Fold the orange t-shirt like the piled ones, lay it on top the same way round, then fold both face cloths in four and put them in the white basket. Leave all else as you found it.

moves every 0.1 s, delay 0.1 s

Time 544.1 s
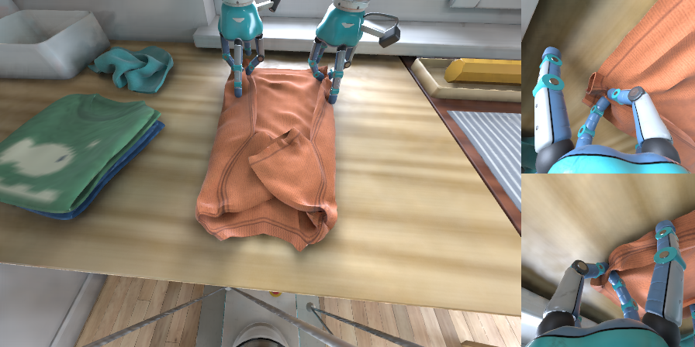C556 R537558356495600503400495497000t500492620i581500619m500504618r424500622e583486298 L491557361501600507600500490000t500508620i580500620m500495619r415500617e454483298 E500556

R499500499 Lr505500503
Li498500501
Ri496500502
Ri496500502
L501500500
hold
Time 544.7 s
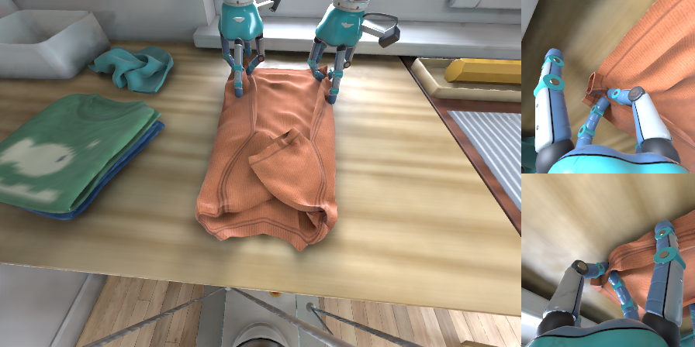C556 R537558355495600503400495497000t500492620i580500620m500504618r425500622e583486298 L491557361501600507600500490000t500508620i578500621m500495619r415500617e454483298 E500556

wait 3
R499499500 L501499500
R498497500 L502497500
R497494500 L503495499
R497491500i496500502 L503493499
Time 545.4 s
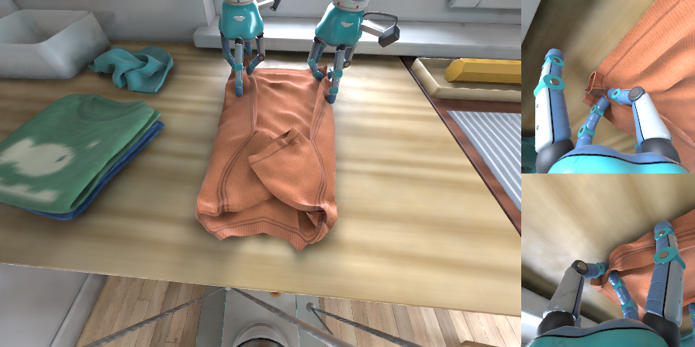C556 R536557355495600503400495497000t500492620i579500620m500504618r425500622e583486298 L492556361501600507600500490000t500508620i578500621m500495619r416500618e454483298 E500556

R497489500 L503491499
R496489499 L504490499r502500501
R496489499 L504490499
R497490500 L503492499r502500501
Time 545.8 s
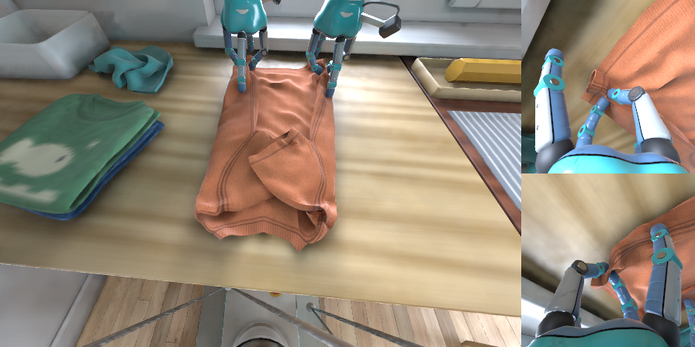C556 R535554356495600504400495497000t500492620i576500622m500504618r425500622e583484299 L493553361501600507600500490000t500508620i578500621m500495619r420500620e453481299 E500556

R498492500 L502494499
R499494499 L502495499
R499496499 L501496499
Lr501500500
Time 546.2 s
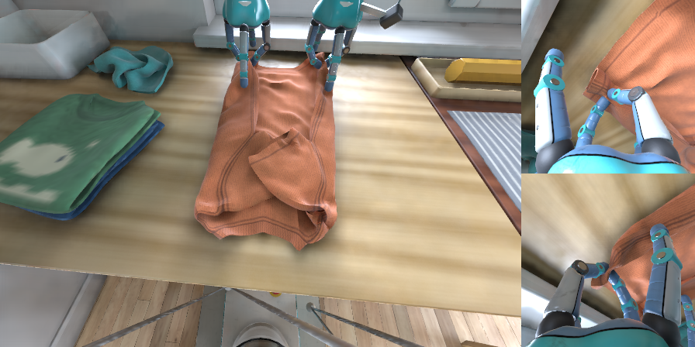C556 R534551356495600504400495497000t500492620i576500622m500504618r425500622e583483299 L494551360501600507600500490000t500508620i578500621m500495619r421500621e454480299 E500556

hold
Lr501500500
Lr502500501
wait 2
R499499499500498501500 L500499499500499499500
R497499500500497501500 L499499499500497497500
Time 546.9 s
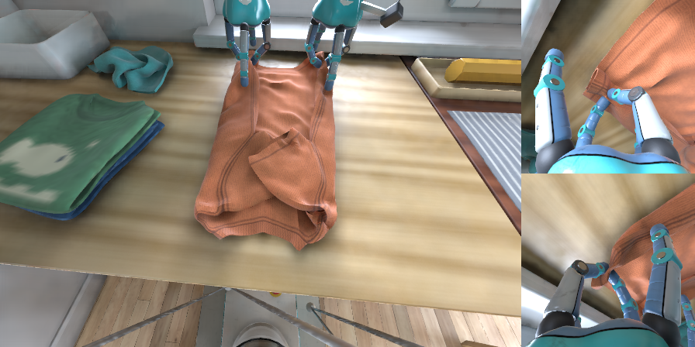C556 R533551356495600504400495497000t500492620i576500622m500504618r425500622e582483299 L494551360501600507600500490000t500508620i578500621m500495619r424500622e453480299 E500556

R495499500501496502500 L498499499500495495500
R493499500501494503500 L499500499500494494500
R493500500501493503500 L499500499500492494500
R492501501501493504500 L499500499499492494500
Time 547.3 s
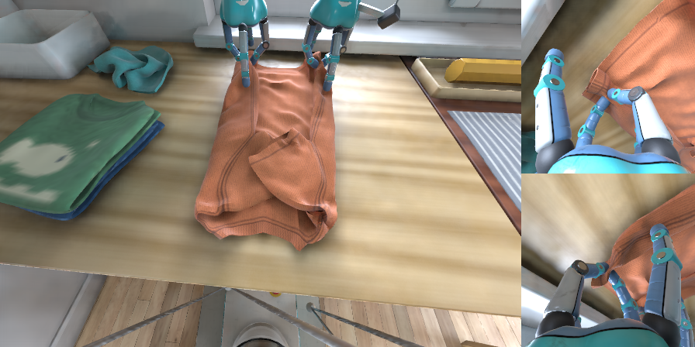C556 R532551356491600504401492490000t500492620i576500622m500504618r425500622e582484299 L494551360507600507600494497000t500508621i578500621m500495619r424500622e448480300 E500556

R492502501501493504500 L499500499499494495500m500530470
R493503500501494503500 L500500499500496497500
R494503500501495502500 L500499499500496498500
R494504500501495502500 L499499499499497498500
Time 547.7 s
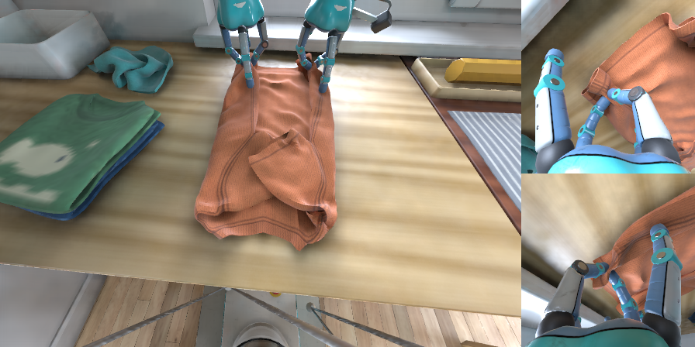C556 R528552357486599504403487480000t500492620i576500622m500504618r425500622e581485299 L494551360513599507599487506000t500508621i578500621m500495619r424500622e444480301 E500556

R495503500501496502500 L499499499499498498500
R497502500501498501500 L500499499
R499500500501499501500 L501499499500499500500
R500499499
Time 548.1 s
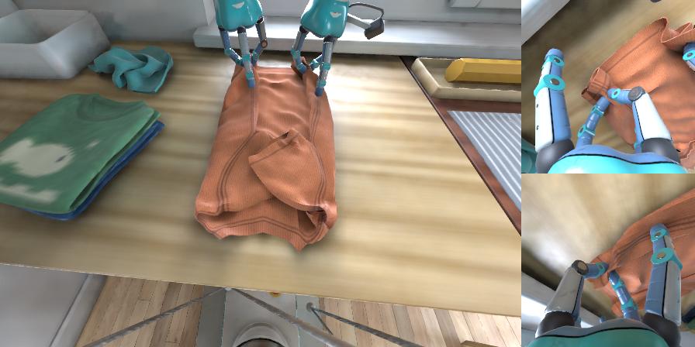C556 R526554357483598505404485475000t500492620i576500622m500504618r425500622e579487299 L494552360515599507598485510000t500508621i578500621m500495618r424500622e443481301 E500556

hold
hold
R499499499m500471472
R497499499t500518487i505500497m500478482r495500498
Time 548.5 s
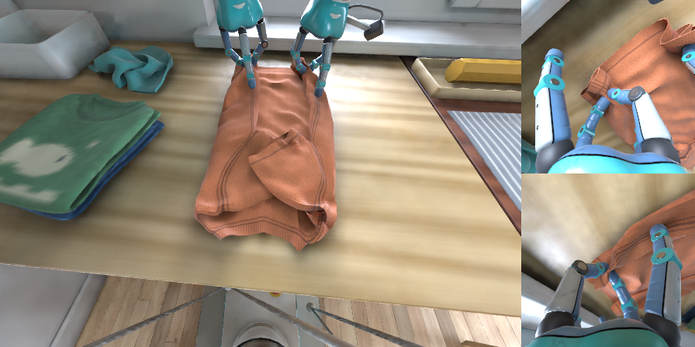C556 R526554357483598505405485474000t500492620i576500622m500504618r425500622e580487299 L494552360515599507598485510000t500508621i578500621m500495618r424500622e443481301 E500556

R496498500t500503497i514500492m500496497r485500492
R495498500t500492502i514500491m500511504r485500491
R495498500t500487503i511500493m500516505r486500491
R494498500i510500492m500516505r491500493
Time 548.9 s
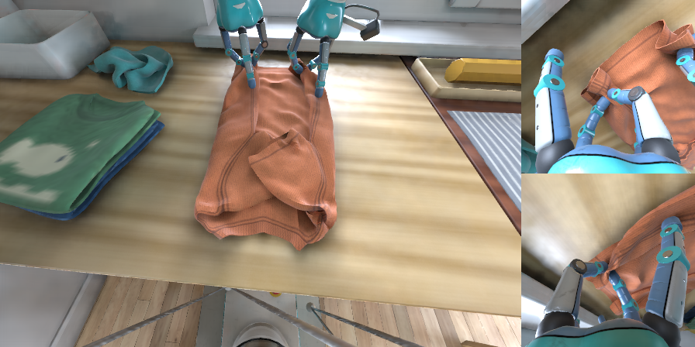C556 R524554357483598505405485474006t500489621i588500615m500508620r412500615e578487299 L494552360515599507598485510000t500508621i578500621m500495618r424500622e443481301 E500556

R493498500t500492501i507500495m500511502r494500495
R493499499i505500496m500505500
R494498499t500499500m500502500r498500498
R494498500r498500498
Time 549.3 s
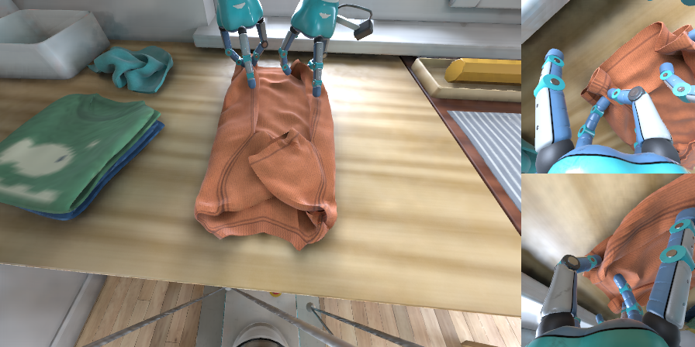C556 R521554357483598505405485474030t500478623i596500608m500521623r407500611e575487299 L494552360515599507598485510000t500508621i578500621m500495618r424500622e443481301 E500556

R496498500
hold
R500498499r498500498
hold
Rr498500498
Rr498500498
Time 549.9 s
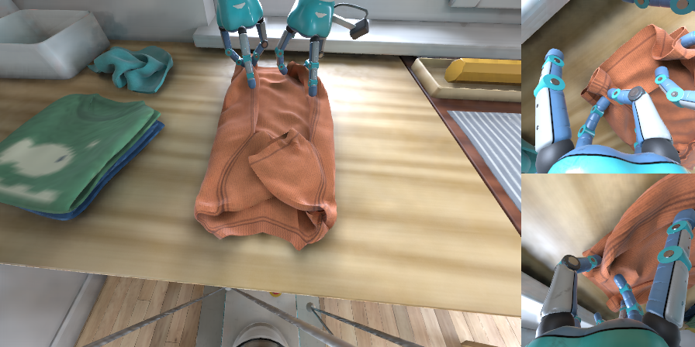C556 R520554357483598505405485474030t500478623i595500610m500522623r409500613e574487299 L494552360515599507598485510000t500508621i578500621m500495618r424500622e443481301 E500556

Rr498500498
R500497499
R500493499
R500487499r496500497
R500481499
R501478498500500499500
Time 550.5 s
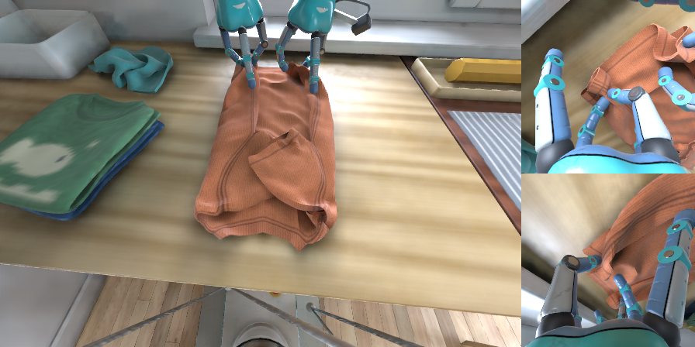C556 R520552357483598505405485474030t500478623i595500610m500522623r410500614e575486300 L494552360515599507598485510000t500508621i578500621m500495618r424500622e443481301 E500556

R505476496499502498500r497500497
R510474494499504497500r497500497e513483503
R516474491499504497500r497500497
R522477488499504497500
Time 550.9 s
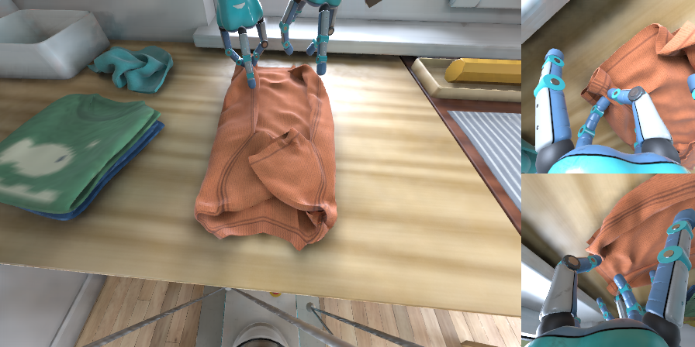C556 R522542356485599505404487477030t500478623i595500610m500522623r407500611e579480301 L494552360515599507598485510000t500508621i578500621m500495618r424500622e443481301 E500556

R523480487499503497500 L500498499
R523483485499502497500t500499500
R521485483
R520487482500499499500m500501500
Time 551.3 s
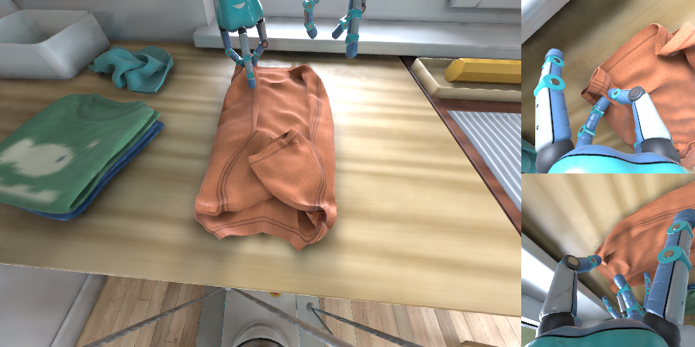C556 R532533351490599504402491482030t500478623i595500610m500522623r407500611e590475299 L494552360515599507598485510000t500508621i578500621m500495618r424500622e443481301 E500556

R520488480500497498500
R519489478500497498500t500499500
R519490476500497499500
R519492475m500501500
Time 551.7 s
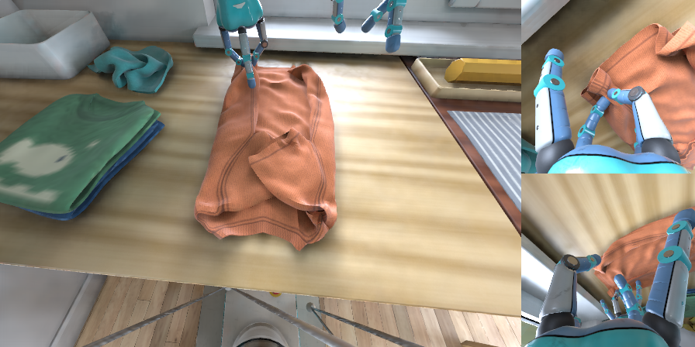C556 R540529342492600505402493479032t500477623i595500610m500523623r407500611e602472295 L494552360515599507598485510000t500508621i578500621m500495618r424500622e443481301 E500556

R516494476499498499500
R513495479499498499500
R511497483500498499500
R508498487e510495494
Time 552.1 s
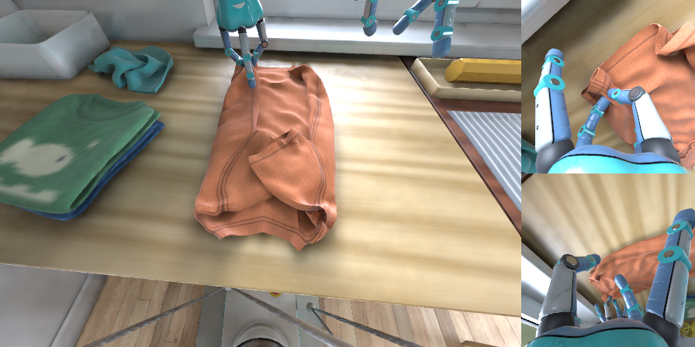C556 R547526333493600504403494476033t500477623i595500610m500523623r407500611e611470290 L494552360515599507598485510000t500508621i578500621m500495619r424500622e443481301 E500556

R504498493
hold
hold
hold
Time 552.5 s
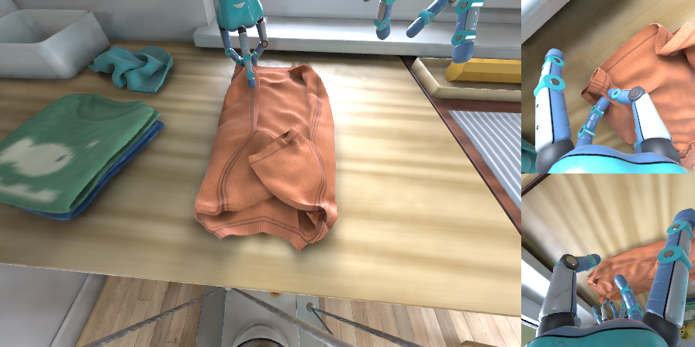C556 R549526329494600504403495475033t500477623i595500610m500524623r407500611e614469289 L494552360515599507598485510000t500508621i578500621m500495619r424500622e443481301 E500556

hold
L501498499501500500500
L503497499501501500500
L505496499502502500500
L507497499502503500500
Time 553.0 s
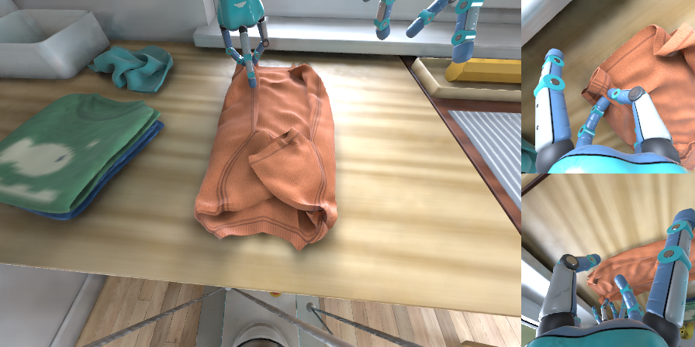C556 R549526329494600504403495475033t500477623i595500610m500524623r407500611e614469289 L495551360515599508598485509000t500508621i578500621m500495619r424500622e443480301 E500556

L507497499502503500500
L509497498502503500500
L509498498502503499500
L509499498502504499500
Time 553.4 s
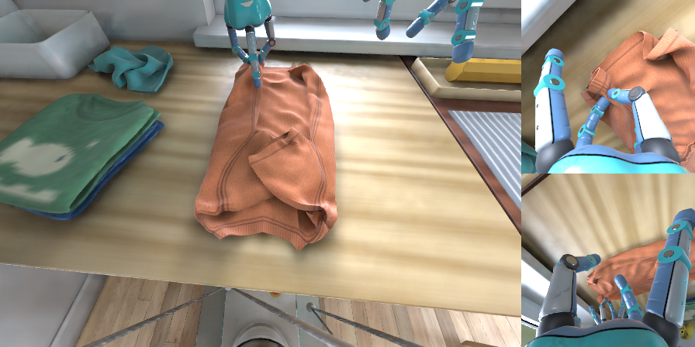C556 R549526329494600504403495475033t500477623i595500610m500524623r407500611e614469289 L498551360515598510599484504000t500508621i578500621m500495619r424500622e445480301 E500556

L509501498501504499500
L508502499501503499500
L507502499501503499500
L506502499501503499500
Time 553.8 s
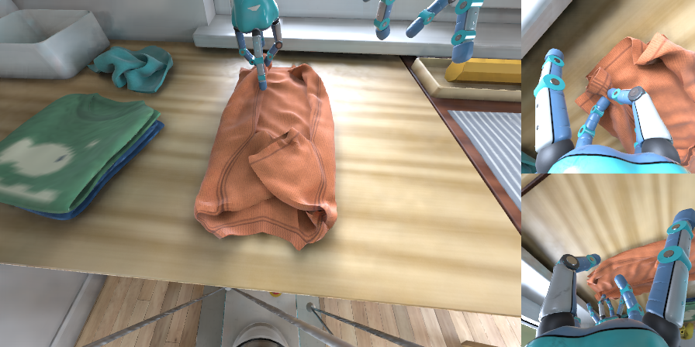C556 R549526329494600504403495475033t500477623i595500610m500524623r407500611e614469289 L502552360517598511599483499000t500508621i578500621m500495618r424500622e447481300 E500556

L505502499500502499500
L503502499500501499500
hold
L501499499
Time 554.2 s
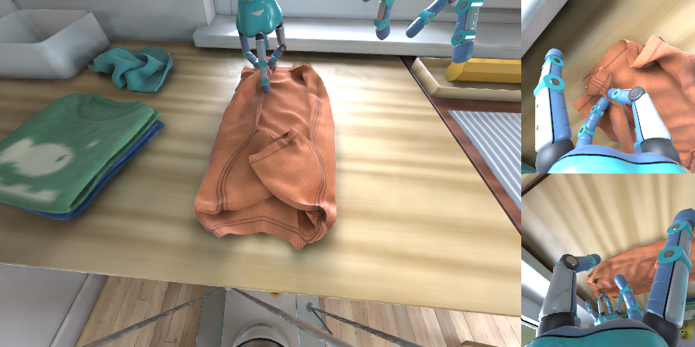C556 R549526329494600504403495475033t500477623i595500610m500524623r407500611e614469289 L504553360519598511598482496000t500508621i578500621m500495618r424500622e450482299 E500556

hold
hold
hold
L501499499m500530471
L502499499t500482487i504500497m500523482r495500497
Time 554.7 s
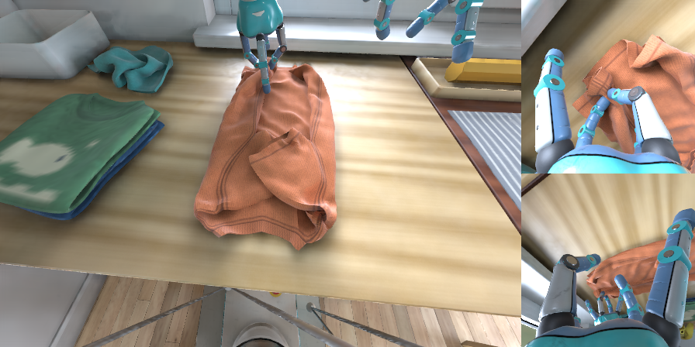C556 R549526329494600504403495475033t500477623i595500610m500524623r407500611e614469289 L504553360519598511598482496000t500508621i578500621m500495618r424500622e450482299 E500556

L504499499t500496497i513500492m500505497r488500493
L505499499t500508502i513500492m500489504r485500491
L505499498t500512502i511500492m500484504r486500490
L505499498t500510502i508500494m500485504r489500492
